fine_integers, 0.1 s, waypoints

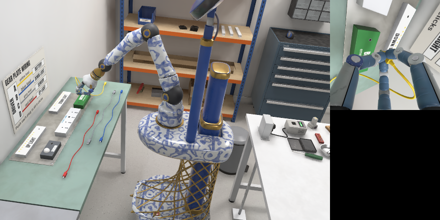R 611 -120 957, 63 1 -78, 77 -16 62, 3, tips 0 -6 143, 10 3 144, -11 4 144. Base. Camera 44 1389 1895, 3 -84 -55, -99 -9 9
61117,-11965,95723,19942,16979,7146,292,0,-573,14339,1026,326,14398,-1136,351,14444,0,0,0

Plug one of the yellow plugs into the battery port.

61606,-12117,93795,19657,17108,6779,994,-100,-173,14139,-1776,-576,12395,1955,-366,12239,46,-12,1
